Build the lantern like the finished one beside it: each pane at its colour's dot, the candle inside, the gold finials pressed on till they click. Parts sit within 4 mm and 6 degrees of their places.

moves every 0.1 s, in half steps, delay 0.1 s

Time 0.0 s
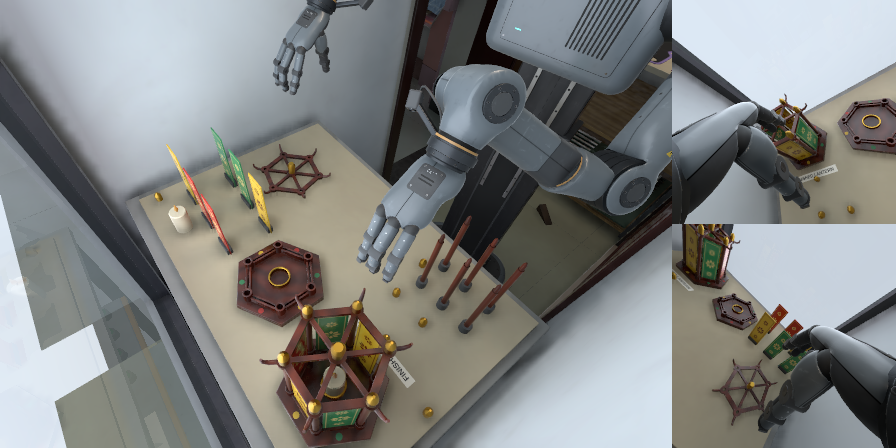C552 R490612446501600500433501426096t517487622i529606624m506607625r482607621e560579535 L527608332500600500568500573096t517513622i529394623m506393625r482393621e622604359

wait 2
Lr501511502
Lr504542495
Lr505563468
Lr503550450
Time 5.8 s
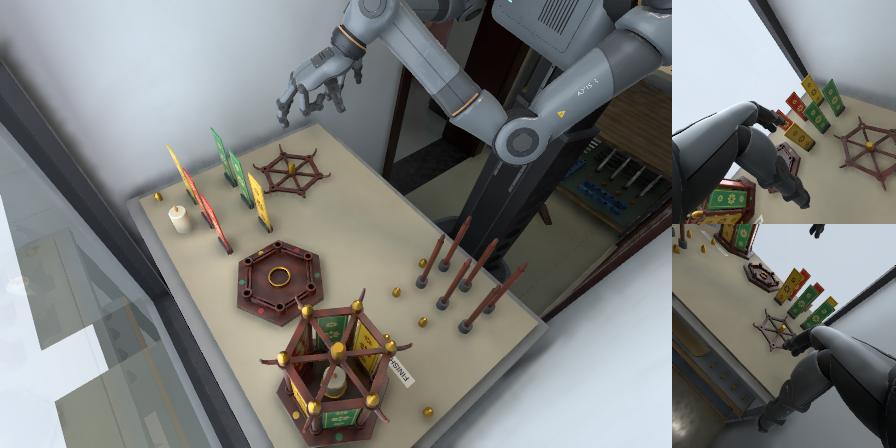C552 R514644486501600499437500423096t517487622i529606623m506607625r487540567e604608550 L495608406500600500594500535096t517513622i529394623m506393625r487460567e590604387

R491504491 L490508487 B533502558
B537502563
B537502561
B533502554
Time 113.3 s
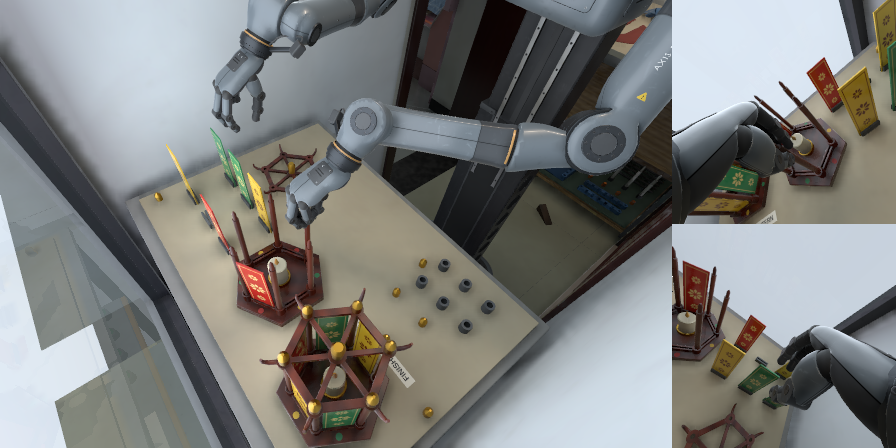C552 R458620415502600500420501440034t517522624i526572625m506572624r487541567e530586499 L493638365496600496584506554007t517464623i524443624m506440625r486457556e604585362

Li500497500m500500499r500501505
Li500498500m500501500r500503506
R497506496t500506500i500495500m500495500 L500490500t500501500r500502507
R491520491499498504500m500491500 L500472500i500499500r500501505
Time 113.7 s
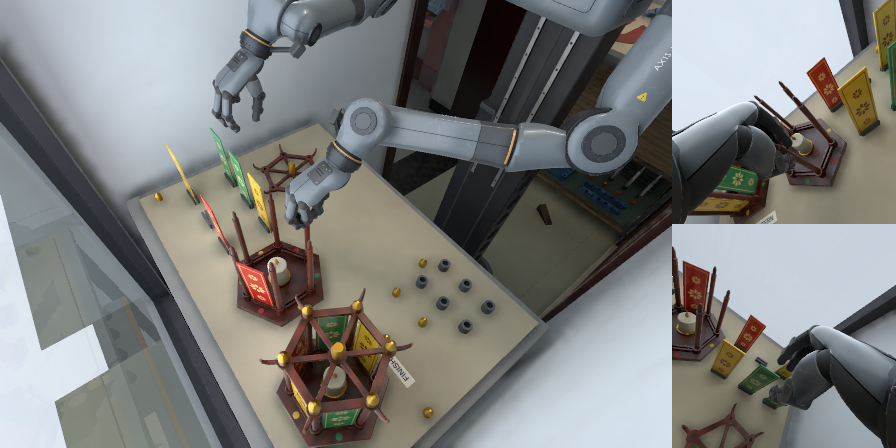C552 R458620415502600500420501440034t517522624i526572625m506572624r487541567e530586499 L493638365496600496584506554013t517467623i525439624m506438624r487459561e604585362

R483536482495498507500t500506500i500495500m500496500 L500458500r500500504
R474550476493498509500t500505500i500495500m500495500 L500450500
R472550476493496509500t500501500i500498500m500500501 L500446500
R479540481495496507500t500504499i500498500m500497500 L500444498500498498500
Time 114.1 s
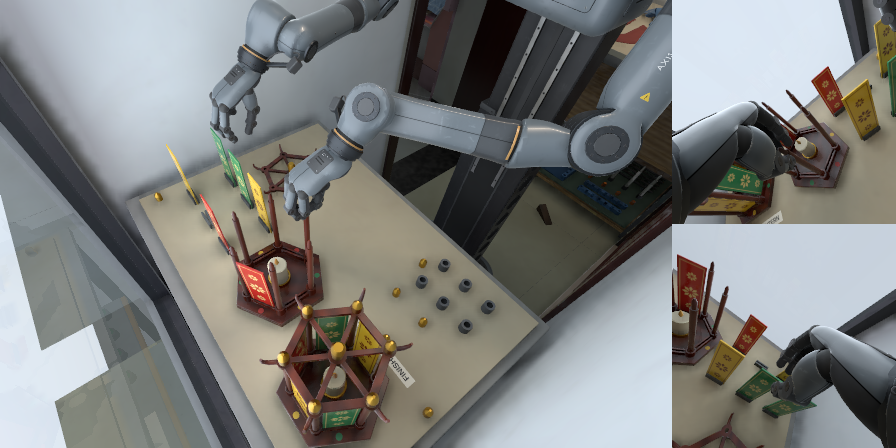C552 R454627411497600497421496439021t517529624i525566625m506565624r487541567e531587496 L493630365496600496584506554014t516468623i525438624m506438625r487460566e604585361

R488524490497498505500t500502500i500498500 L508452499500492498500
Rt500505499m500497499 L520468499502488500500e505500495
Rt500500501m500499500 L538496498502486500500
R502498500t500499500 L560526495502482498500
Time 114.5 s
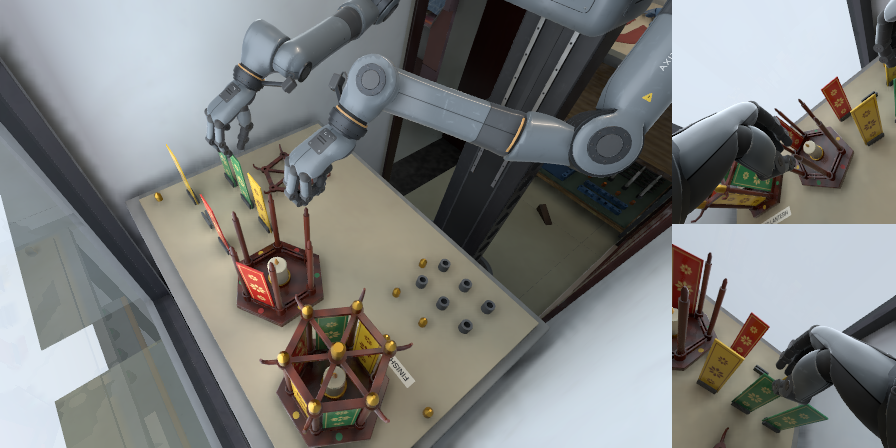C552 R450633408494600495422492438014t517532623i525563625m506562624r487541567e530587494 L494620365497600496581505558014t516468623i525438624m506438625r487460566e604584360

Rm500501500 L573548490502480498500
L577562490502482498500
L578568492502482498500
L578568492502482500500
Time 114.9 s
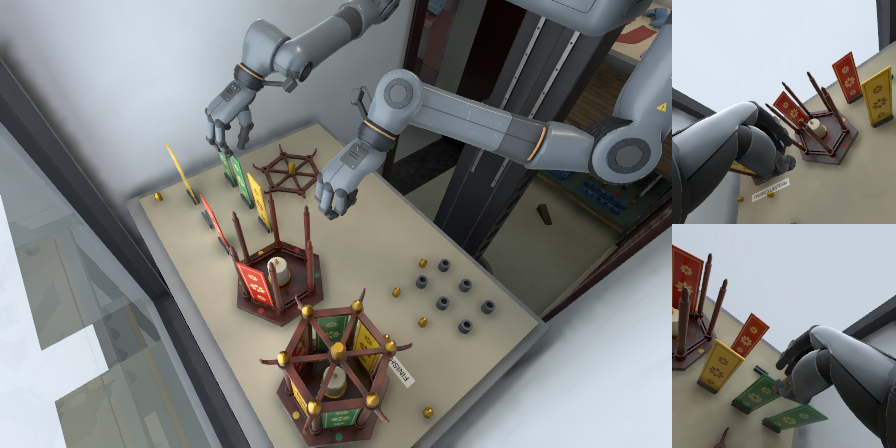C552 R451633408494600494422492438015t517531623i525563625m506562624r487541567e531587494 L509629363499600497573503569014t516468623i525438624m506438625r487460566e616589361

L578568492502482500500e568512507
L580568491502482498500e564508506
L579568489502482498500
L577568490502482500500
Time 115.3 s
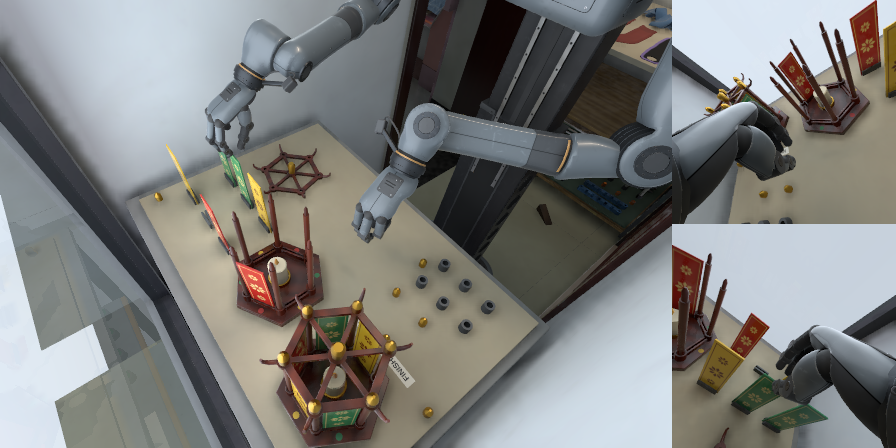C552 R451633408494600494422492438015t517531623i525563625m506563624r487541567e531587494 L526644362500600498562501578014t516468623i525438624m506438625r487460566e631592364

L575568490502482500500
L575564490502484500500
L564554494502486500500
L546540495502490498500
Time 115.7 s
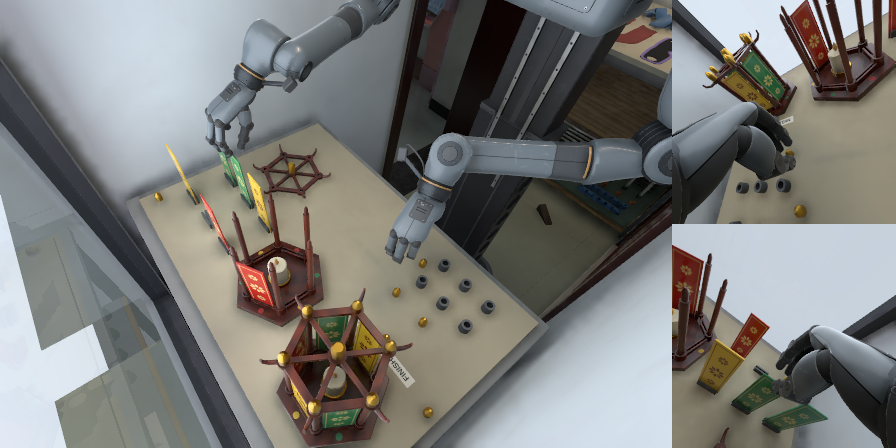C552 R451633408494600494422492438015t517531623i525563625m506563624r487541567e531587494 L543659360500600500551500586014t516468623i525438624m506438625r487460566e644593368

L526524496502494498500e512496500
hold
hold
hold
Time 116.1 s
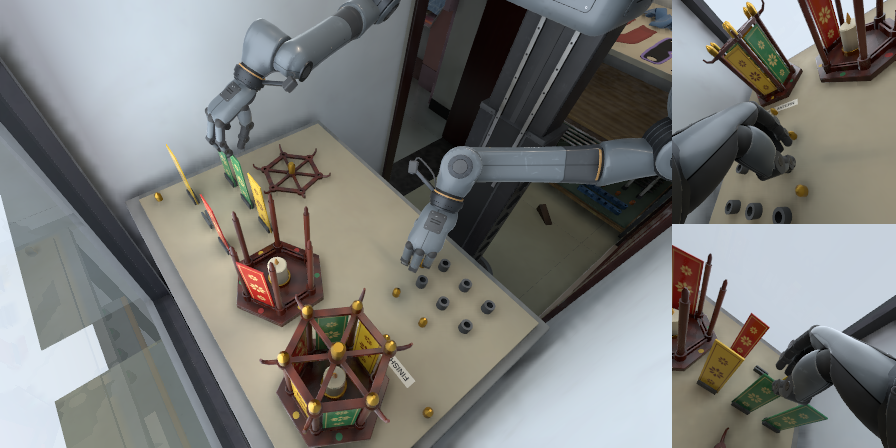C552 R451633408494600494422492438015t517531623i525563625m506563624r487541567e531587494 L550664359500600501547499588014t516468623i525438624m506438625r487460566e648592369

hold
R498518498
R495536497
R496544499 L500500500
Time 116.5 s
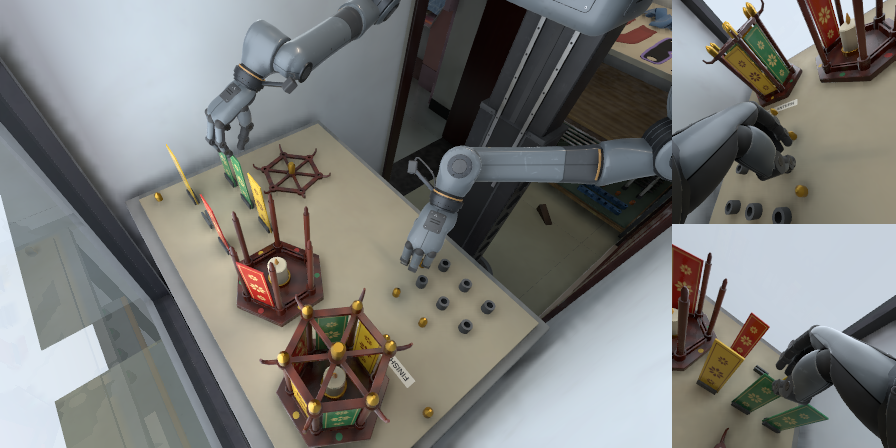C552 R450634408494600494422492438015t517531623i525563625m506563624r487541567e531587493 L550664359501600501547499588014t516468623i525438624m506438625r487460566e648592369

R498538498498502502500
R500524500
R502508502500500500500
hold
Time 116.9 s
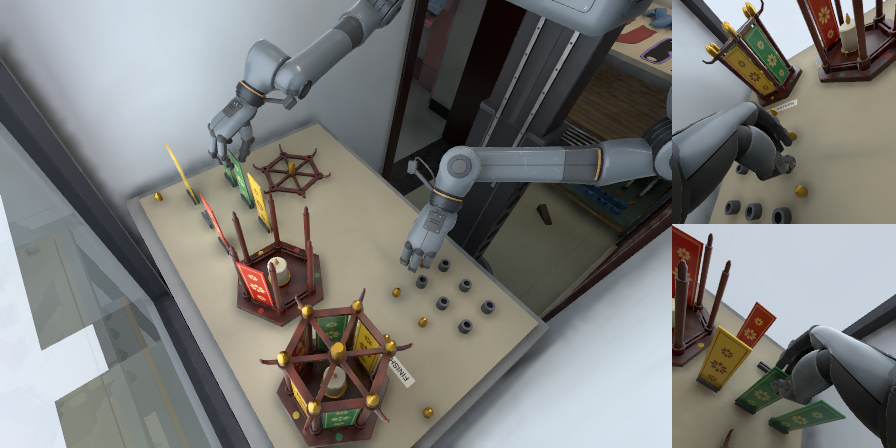C552 R450642408494600494422491439015t517531623i525563625m506563624r487541567e532589491 L550664359501600501547499588014t516468623i525438624m506438625r487460566e648592369

Rt500502500i500497500m500498500
Rt500505500i500495500m500496500
Ri500495500m500496500
Rt500504500i500495500m500496500
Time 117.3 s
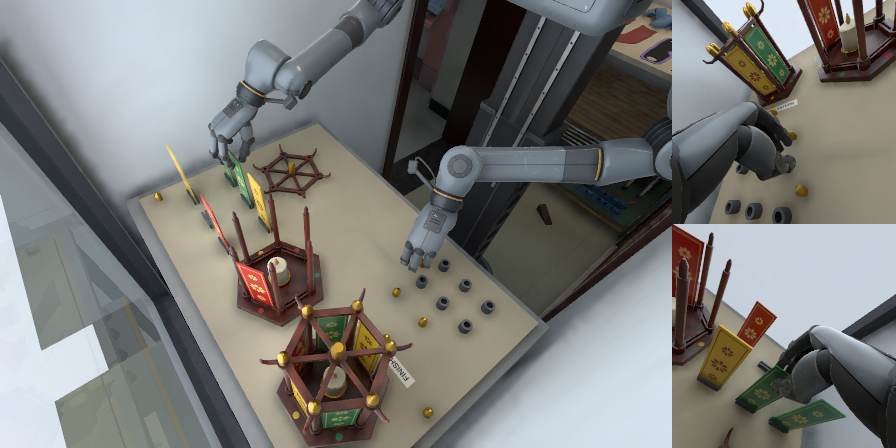C552 R450642408494600494422491438011t517533623i525560625m506561624r487541567e532588491 L550664359501600501547499588014t516468623i525438624m506438625r487460566e648592369

Rt500504500i499495500m500496500
Rt500504500i499494500m500496500
Rt500504500m500495500
Rt500499500i500499499m500495500
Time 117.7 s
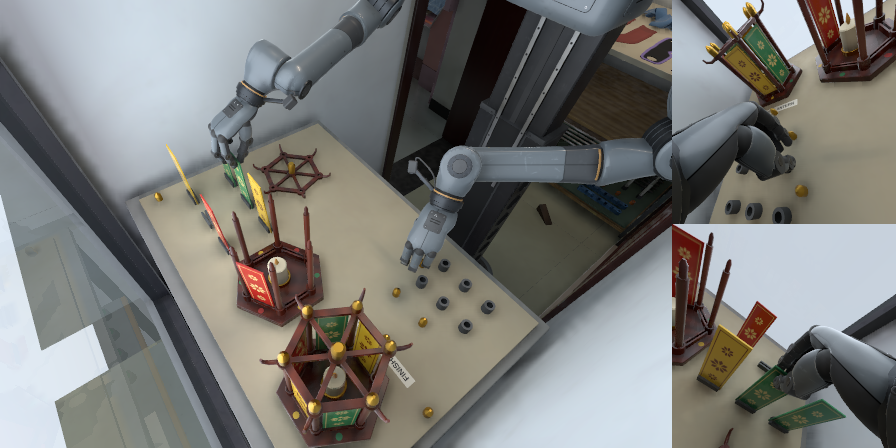C552 R450642408494600494422491438002t517537624i524555625m506556624r487541567e532588491 L550664359501600501547499588014t516468623i525438624m506438625r487460566e648592369

Rt501509497i500494498m500497499r500500499
Rt502520492i499490496m500494496r500500497
Rt503527488i499486494m500491494
R500498500r500500497
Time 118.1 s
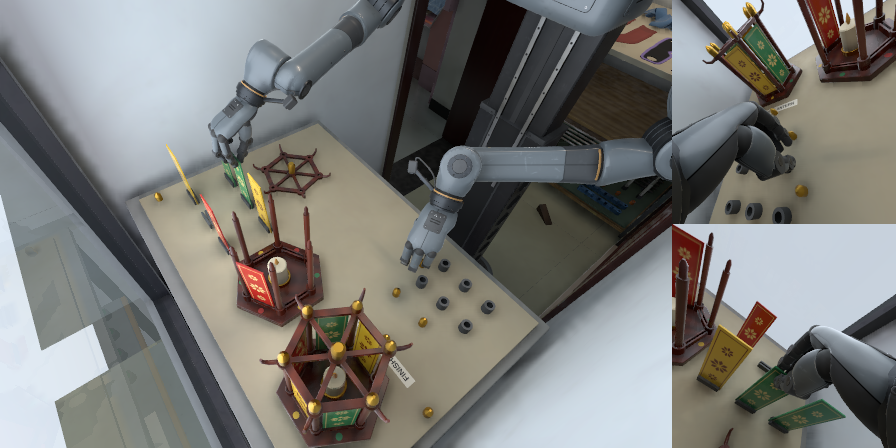C552 R450642408494600494422491438000t517538623i524553625m506553624r487541565e532588491 L550664359501600501547499588014t516468623i525438624m506438625r487460566e648592369

R500492498t504525489i499486494m500490494r500500497
R500476500r500500497
R500462498r500500497
R501450494500504500500
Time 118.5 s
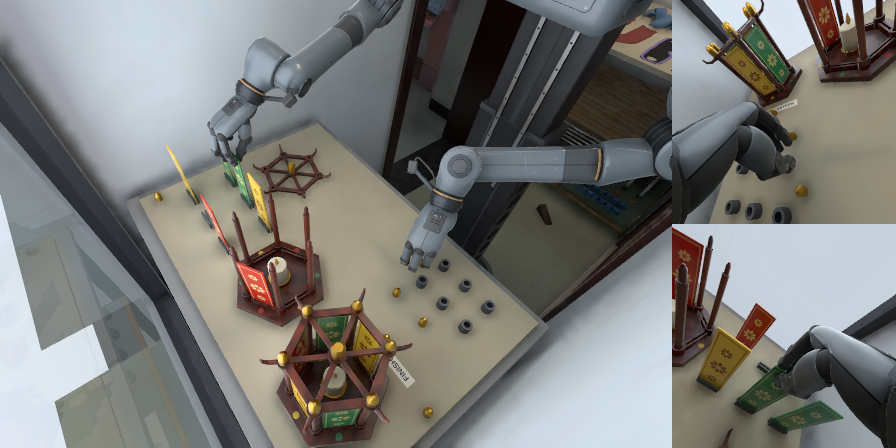C552 R450640408494600494422491438000t516539623i524553625m506553624r487541561e532588492 L550664359501600501547499588014t516468623i525438624m506438625r487460566e648592369

R501442482500508500500r500501497
R500446451500510500500
R500454423500510500500
R503460406500512500500r500501499
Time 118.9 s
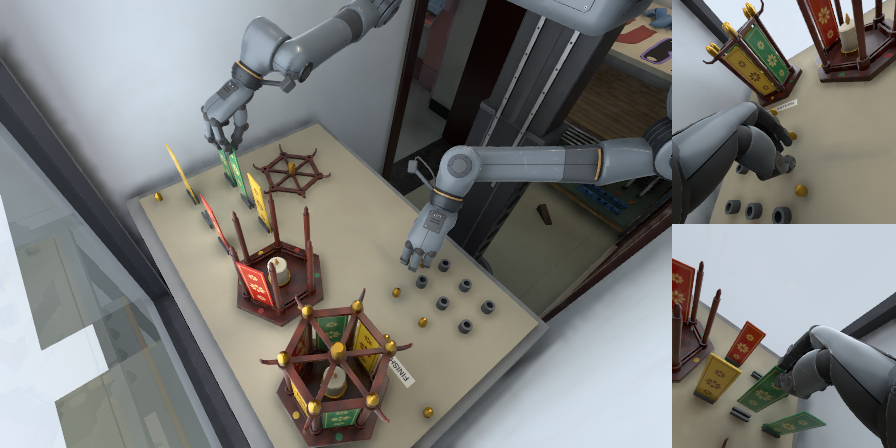C552 R450628403493600494419491442000t516539623i524553625m506553624r487542558e530588488 L550664359501600501547499588014t516468623i525438624m506438625r487460566e648592369

R511460401500514500500e483488420
R521460403498514502500e488488423
R532458408498516502500
R545456414498516500500
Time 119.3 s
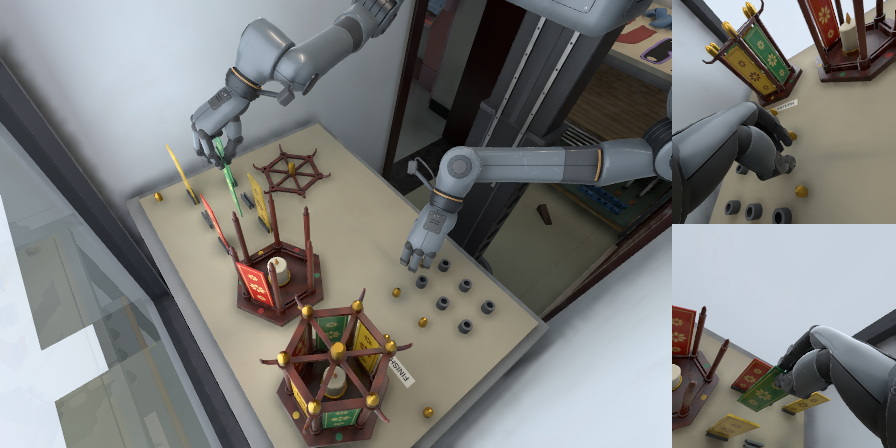C552 R452620382492600494414491451000t516540623i524553625m506553624r486542557e526586471 L550664359501600501547499588014t516468623i525438624m506438625r487460566e648593369

R556454418498514500500e489478445
R565456427500514502500e476472463
R571460438500514502500e481472467
R581460447498514500500e483474468
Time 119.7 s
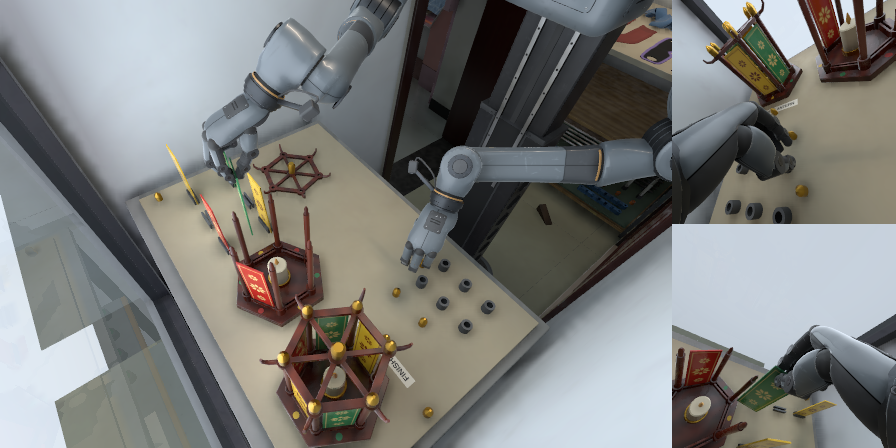C552 R464610364491599495408489461000t516540623i524553625m506553624r486542557e525581459 L550664359501600501547499588014t516468623i525438624m506438625r487460566e648593369

R588462454498514498500e479472471
R585468464500512500500e481472473
R575480472500512500500e488476476
R554508481500510500500e501490480
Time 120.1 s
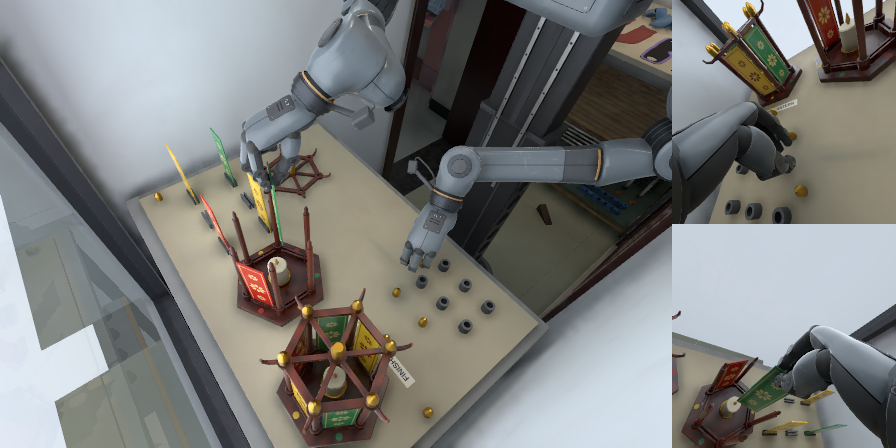C552 R482602354489599495405488471000t516540623i524553625m506553624r486542557e521575452 L550664359501600501547499588014t516468623i525438624m506438625r487460566e648593369

R531540489500510498500e504498489
R514570496500510498500e503500495
R504586501500510500500e512508498
R509588503500508500500e520516497
